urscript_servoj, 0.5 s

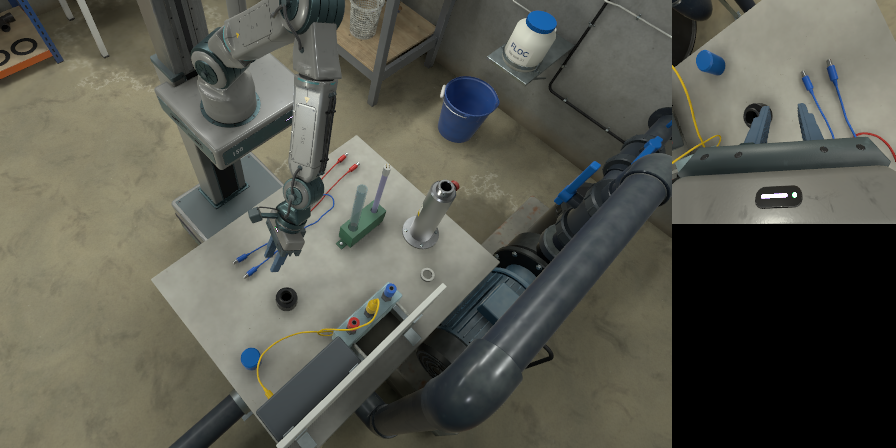R joints -16 40 -35 121 -22 17 -57, 485 -201 896, 5 -49 -87, -92 33 -23, 36. Torso joints 552. Base. Camera 834 -416 1867, -29 36 -88, 68 73 7
servoj([-0.2842, 0.6990, -0.6137, 2.1178, -0.3863, 0.2926, -0.9925])
rq_move(171)
set_torso([0.552])
set_base([0.000, 0.000, 0.0000])

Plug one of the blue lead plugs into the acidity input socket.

servoj([-0.4859, 0.9172, -0.8066, 2.1915, -0.5533, 0.2068, -0.9845])
set_base([0.000, 0.000, -0.0002])
